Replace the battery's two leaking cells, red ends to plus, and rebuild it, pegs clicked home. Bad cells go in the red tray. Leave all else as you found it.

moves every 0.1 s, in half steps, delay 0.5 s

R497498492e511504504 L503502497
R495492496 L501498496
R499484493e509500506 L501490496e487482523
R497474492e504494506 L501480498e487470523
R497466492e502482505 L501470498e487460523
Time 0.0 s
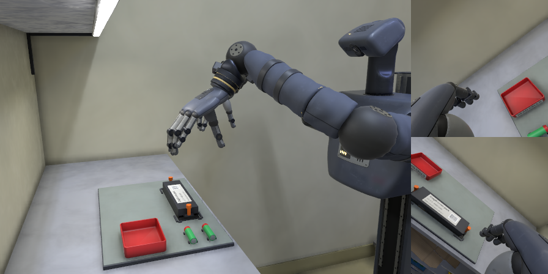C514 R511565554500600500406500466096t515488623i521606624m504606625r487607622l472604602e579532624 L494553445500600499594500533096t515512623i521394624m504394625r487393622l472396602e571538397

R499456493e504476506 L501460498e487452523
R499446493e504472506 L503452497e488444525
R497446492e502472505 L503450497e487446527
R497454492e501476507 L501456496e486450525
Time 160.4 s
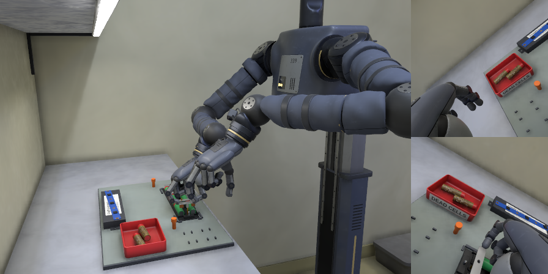C514 R486608486505598481404499471028t516517607i516576608m507544565r490541558l478541552e499562580 L502582443500600499595501530071t515496624i523410625m506410625r490460566l479461559e588529394

R499512497
R501512498
R501514498
R501514498
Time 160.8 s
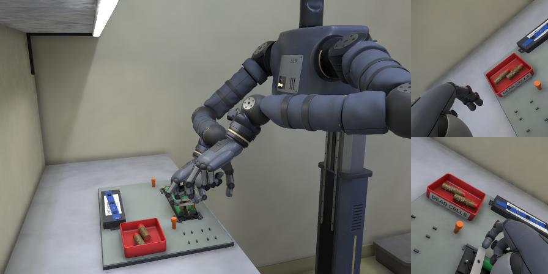C514 R486609486505598481404499471028t516517607i516576608m507544565r490541558l478541552e500562580 L502582443500600499595501530071t515496624i523410625m506410625r490460566l479461559e588529394

R501514498
R501512498
hold
hold
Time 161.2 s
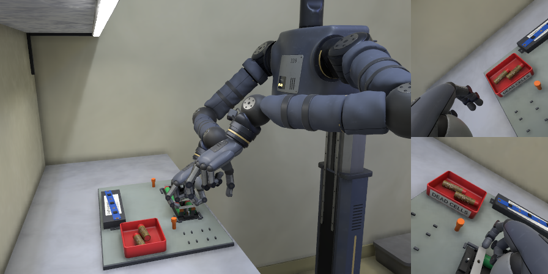C514 R486611486505598482404499471028t516517607i516576608m507544565r490541558l478541552e500563580 L502582443500600499595501530071t515496624i523410625m506410625r490460566l479461559e588529394

Ri500495499m500500499r500501500
Rt500502500i500498500
Rt500499500i500501500m500500501r500499500
Rt500498500i500502500m500500501r500499500
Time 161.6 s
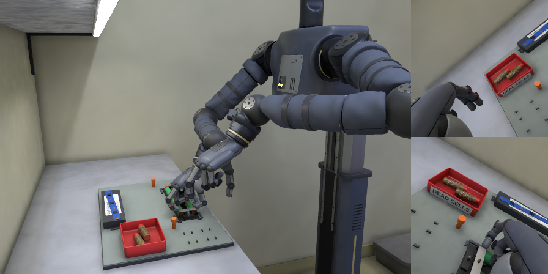C514 R486614486505598481404499471028t516517607i516576608m507544565r490541558l478541552e501564581 L502582443500600499595501530071t515496624i523410625m506410625r490460566l479461559e588529394

Rt500497501i500503501
Rt499494506i499505506m500500502r500500502l500500502
Rt499495505m500499505r500500504
Rt499497503m500500506r500499504l501497503
Rm500500505r500498503l501498503
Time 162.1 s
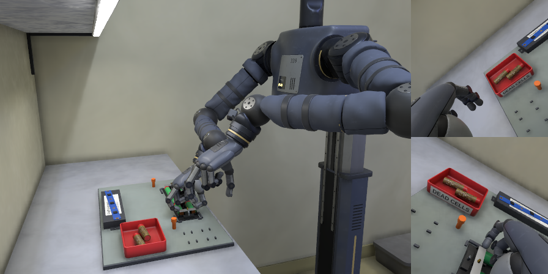C514 R486614486505598482404499471029t516517607i516576608m507544565r490541558l478541552e501564581 L502582443500600499595501530071t515496624i523410625m506410625r490460566l479461559e588529394

R497488497m500500504r500499503l501499503
R494468500t500501500i500500499r500501504l500500504
R473466504t501510494i501491494
R442478509t500504499i500499500e476470538
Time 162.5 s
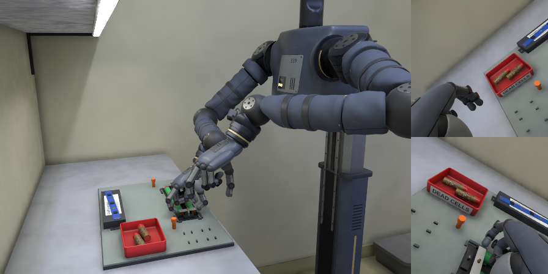C514 R486614486505598482404499471037t516511612i515582613m507544569r490541560l478541554e501564581 L502582443500600499595501530071t515496624i523410625m506410625r490460566l479461559e588529394

R419490515t500503499i500498500m500500498r500500499l500501499e473466541
R406498519t501502497i501499497m499500500r500500501l500501500e477468540
R401502521502500501500t501503499i500502500r500500501e481470538
R399502520t500500501i500499500m499500500r500500499l501500500e484472530
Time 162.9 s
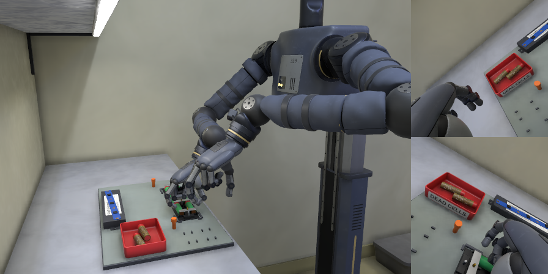C514 R484609487505598481404499471036t515512612i515581613m507543574r490540565l479539559e500563581 L502582443500600499595501530071t515496624i523410625m506410625r490460566l479461559e588529394

R399504520t500503499i500498498m500500501r499500500l501499500e484474524
R400504518502500501500t500500498i501492497r499500500e484474517
R403502517t501503497i501496497r500500501e486476509
R409502517t500502498m500500499r501500500e487478506
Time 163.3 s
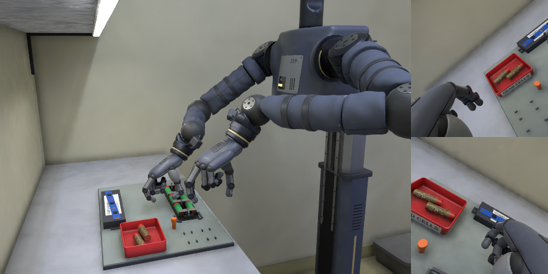C514 R466607491505598482404500471027t516518608i516576609m506543573r490540566l478539559e495557584 L502582443500600499595501530071t515496624i523410625m506410625r490460566l479461559e588529394

R425504515t500502500i500498500m501500500
R444504510t500499500i500499500
R470502505t500499500i500497499m500500499r500500499l500501499
R489500500t500501500i500499500m499500500r499500500l500501500
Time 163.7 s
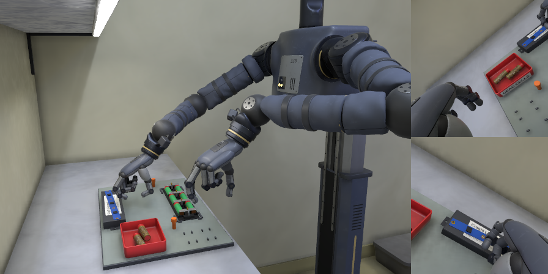C514 R443607495505598483404500471024t516520607i516573608m506543574r489540566l479539559e491551585 L502582443500600499595501530071t515496624i523410625m506410625r490460566l479461559e588529394

Rt500503500i500498500m500500499r499500499
Rt500504499i500497499m500500497r500500497l500500498
Rt501501500i500501500m500500501r500500501l500500501
hold
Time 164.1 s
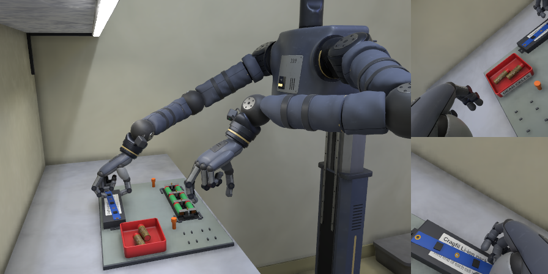C514 R428607499505598483404500471021t516521606i517571608m507543574r491540566l479539559e489547581 L502582443500600499595501530071t515496624i523410625m506410625r490460566l479461559e588529394

Rr500500502
hold
R503502499
hold
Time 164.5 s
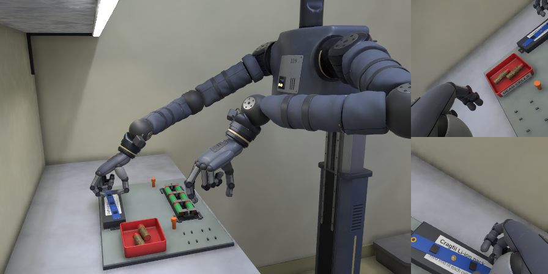C514 R428607499505598483404499471017t516524606i517568607m506543572r490540564l479540558e489547581 L502582443500600499595501530071t515496624i523410625m506410625r490460566l479461559e588529394

hold
R501504498
R501510498503494499500
R499516497503490499500
R498518499500490500500
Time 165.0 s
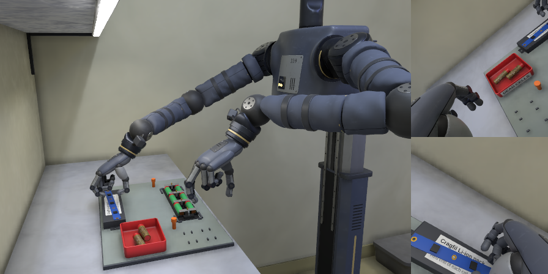C514 R428607499505598483404499471019t517523606i517571607m506543574r490540566l479539560e489547581 L502582443500600499595501530071t515496624i523410625m506410625r490460566l479461559e588529394

R500522500500492500500
R502524501
R501524498
R501516498
hold
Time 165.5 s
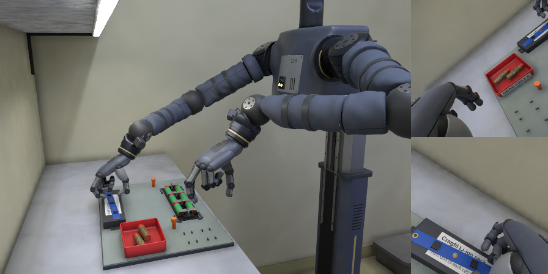C514 R428609499506599484406500467019t517523606i517571607m506543574r490540566l479539560e489547581 L502582443500600499595501530071t515496624i523410625m506410625r490460566l479461559e588529394

Rt500504500i500496500
Rt500505500
Ri500495500
Ri500495500
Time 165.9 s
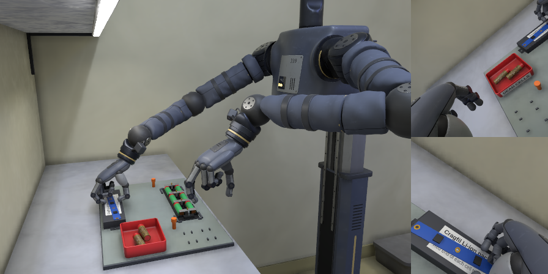C514 R428613499506599485407500464019t517523606i517571607m506543574r490540566l479540560e490548580 L502582443500600499595501530071t515496624i523410625m506410625r490460566l479461559e588529394

hold
Rt500501500i500495500
Rt500502500i500495500
Rt500503500
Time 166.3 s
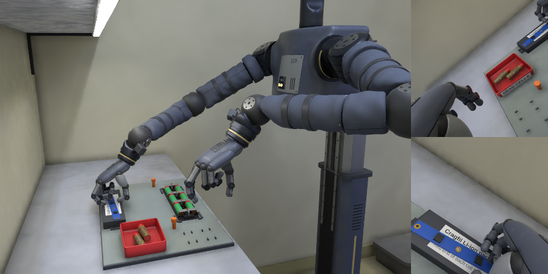C514 R428613499506599485407500464015t517526606i517568607m506543574r490540566l479539560e490549580 L502582443500600499595501530071t515496624i523410625m506410625r490460566l479461559e588529394

Rt500504500i500495500
Rt501500500i500499500
Rt501503499i501496498m500500498r500500498l500500498
Rt500506497i501494496m500500497r500500497
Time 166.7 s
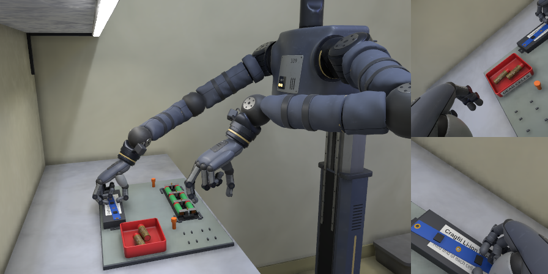C514 R428613499506599485407500464010t517528606i518564607m506543574r490540566l479539560e490549580 L502582443500600499595501530071t515496624i523410625m506410625r490460566l479461559e588529394

Rt500507497i501493496m500500497r500500497l501500497
Rm500500497r500500497
Rm500500497r500500497l501501498
Rm500500497r500500497l501500498
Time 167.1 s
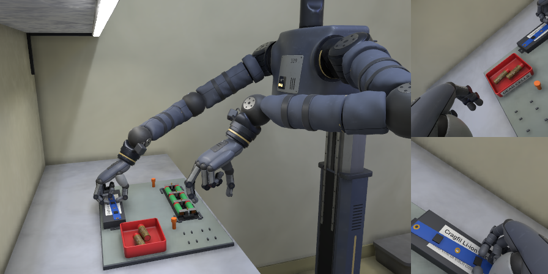C514 R428613499506599485407500464007t518530606i518561608m506543574r490540566l479539560e490549580 L502582443500600499595501530071t515496624i523410625m506410625r490460566l479461559e588529394

Rm500500497r500500497l500500498
hold
R501502498m500500497r500501497l500500498
R501498498
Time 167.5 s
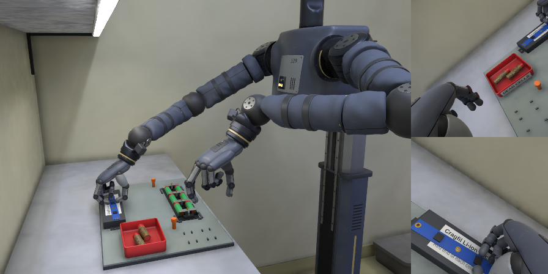C514 R428613499506599485407500464007t518531606i518561608m506543570r490540562l479540557e490549580 L502582443500600499595501530071t515496624i523410625m506410625r490460566l479461559e588529394

R499492497t499505497m500500497l500501498
R501484496t499502498i501495498m500501498r500501498l500501498
R515476500t499501498i501496498r499501499
R530472506m500501500r499502500l500501500
R556478512500502500500m500500501e504498564
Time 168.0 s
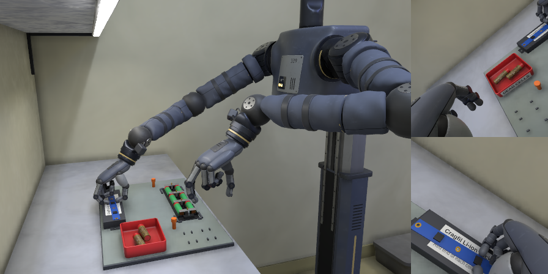C514 R428613499506599485407500464007t518531607i518561608m506543567r490540559l479540554e490549580 L502582443500600499595501530071t515496624i523410625m506410625r490460566l479461559e588529394

R579488517502504501500t500502499r500501501e510504571
R593496520503504499500e517512569
R597500522503504499500t500503499i501495498e523514567
R599504522503504499500t500504498m500501499r500500499l500500499e525514562
